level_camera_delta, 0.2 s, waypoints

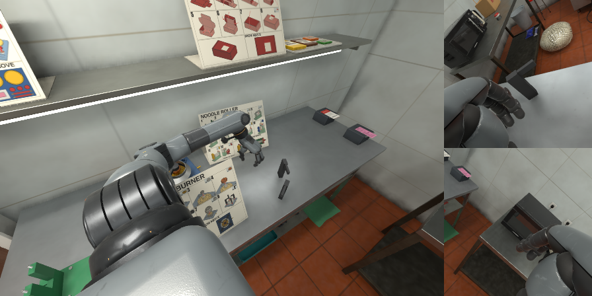R 566 181 -84, 0 100 0, 81 0 58, 96, tips 17 -13 122, 29 106 123, 6 107 125, -18 107 121. L 130 593 550, 0 100 4, -91 -2 42, 47, tips 17 -15 124, 26 -78 125, 6 -78 125, -13 -40 66. Base. Head 54 43. Camera 767, 0 68 73, 100 0 0

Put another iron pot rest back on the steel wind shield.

R500500500t500500500 L548501474502503498500t500500500i500500500m500500500r500500500 B500500500
